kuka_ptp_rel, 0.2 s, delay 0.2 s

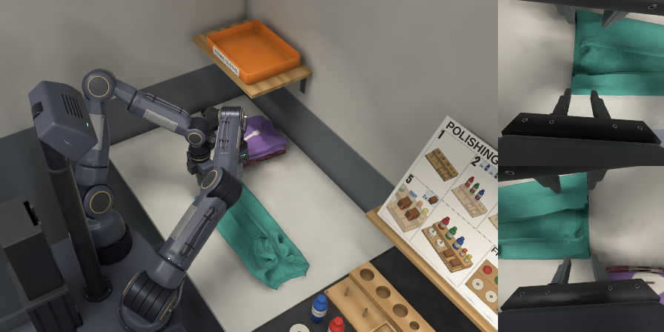R joints -28 71 32 43 -49 93 -127, 533 122 73, 0 -13 -99, 0 99 -13, 38. L joints 13 25 37 109 -31 60 39, 410 122 73, 0 -12 -99, 0 -99 12, 37. Torso joints 400. Base. Camera -161 -943 1404, 40 57 -72, 83 -55 3

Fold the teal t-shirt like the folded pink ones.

R: PTP_REL {A1 0.65, A2 0.49, A3 -0.36, A4 1.54, A5 -0.18, A6 -1.75, A7 0.67}
L: PTP_REL {A1 -0.06, A2 1.22, A3 -1.06, A4 0.96, A5 -1.35, A6 -2.03, A7 0.63}
